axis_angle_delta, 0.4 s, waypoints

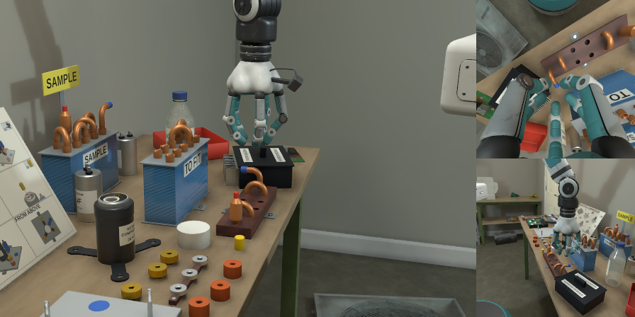R 577 -103 127, 0 0 -100, 91 41 0, 33, tips 0 -25 147, 24 -8 147, 15 19 147, -15 20 146, -23 -7 146. Base. Camera 23 862 414, 50 -82 -29, -85 -52 1

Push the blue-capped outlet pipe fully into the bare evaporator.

position: -1.2 -1.2 -5.3; rotation: -0.01 0.01 -1.00 7.5; thumb: 0.0 -0.1 0.0; index: 0.0 0.0 0.0; middle: 0.0 0.1 0.0; ring: 0.0 0.0 0.0; little: 0.0 0.0 0.0
base: 0.0 0.0 0.0
